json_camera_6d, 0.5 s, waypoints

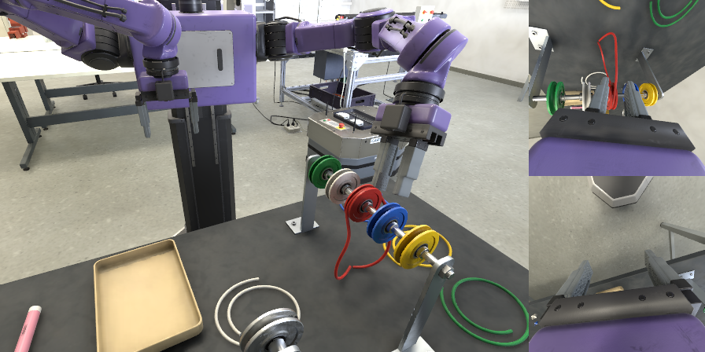R -209 -107 698, -1 85 52, 97 -12 21, 94. L 196 14 478, -26 96 7, 52 20 -83, 30. Camera 1242, 1 -85 -52
{"right": {"position": [-0.209, -0.107, 0.698], "rotation": [-0.247, -0.511, 0.824, 0.969, -0.121, 0.215], "gripper": 0.094}, "left": {"position": [0.196, 0.014, 0.478], "rotation": [0.814, 0.176, 0.553, 0.520, 0.203, -0.830], "gripper": 0.030}}

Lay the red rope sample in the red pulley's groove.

{"right": {"position": [-0.210, -0.108, 0.698], "rotation": [-0.247, -0.511, 0.824, 0.969, -0.121, 0.215], "gripper": 0.094}, "left": {"position": [0.220, -0.056, 0.472], "rotation": [0.811, 0.181, 0.556, 0.522, 0.205, -0.828], "gripper": 0.070}}
